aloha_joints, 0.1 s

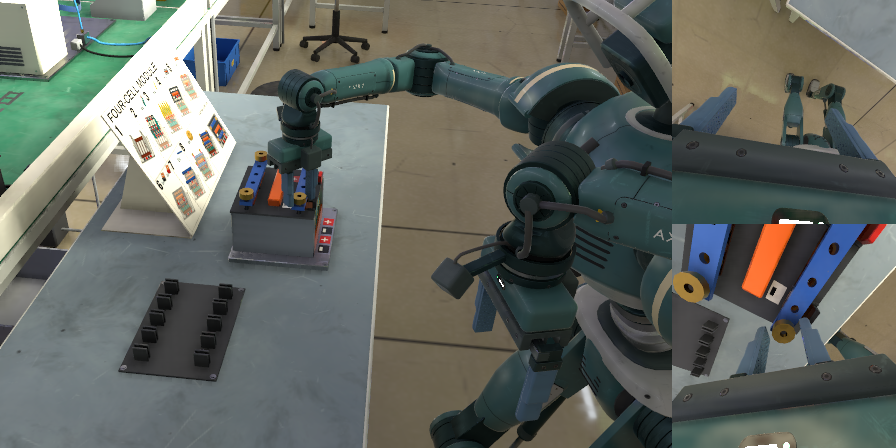R joints 75 66 -71 99 -95 96 95, 455 -360 151, 0 1 -100, -89 -46 0, 38. L joints -15 127 38 122 130 -86 48, 329 257 330, 0 0 -100, 0 -100 0, 110. Torso joints 385. Base. Camera 600 699 824, -17 -81 -57, -98 17 4
[-0.255, 2.221, 0.667, 2.125, 2.273, -1.499, 0.833, 1.00, 1.310, 1.147, -1.240, 1.732, -1.656, 1.673, 1.657, 0.35, 0.385, 0.000, 0.000, 0.000]

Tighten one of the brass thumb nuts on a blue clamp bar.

[-0.254, 2.220, 0.667, 2.125, 2.273, -1.500, 0.833, 1.00, 1.356, 1.147, -1.212, 1.757, -1.623, 1.740, 1.684, 0.64, 0.385, 0.000, 0.000, 0.000]
